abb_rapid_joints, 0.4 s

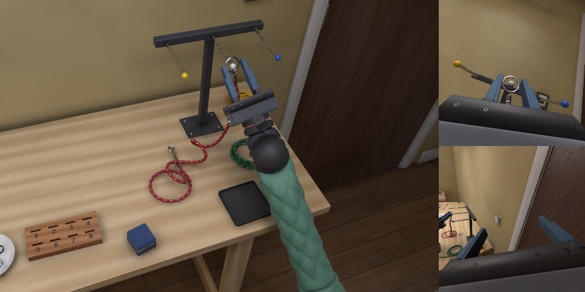R joints 65 16 -21 109 -125 68 -18, 830 -20 1419, 65 76 -7, 70 -56 43, 110. L joints 16 17 23 118 -137 12 -13, 750 559 1181, 78 14 61, 5 -99 16, 37. Torso joints 643. Camera 13 980 1838, 59 -33 -73, -39 -92 9
T_ROB_R: MoveAbsJ [64.5,16.2,-20.8,109.2,-125.0,68.2,-17.5], vmax, fine, tool0;
T_ROB_R: g_MoveTo 110.0;
T_ROB_L: MoveAbsJ [15.8,16.9,23.4,118.1,-136.9,11.6,-12.9], vmax, fine, tool0;
T_ROB_L: g_MoveTo 36.7;
Set_torso [643.3];

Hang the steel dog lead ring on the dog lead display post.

T_ROB_R: MoveAbsJ [64.0,16.3,-20.9,109.5,-125.1,68.0,-17.6], vmax, fine, tool0;
T_ROB_L: MoveAbsJ [11.3,18.9,21.5,116.6,-135.3,5.1,-12.9], vmax, fine, tool0;
T_ROB_L: g_MoveTo 1.5;
Set_torso [685.5];
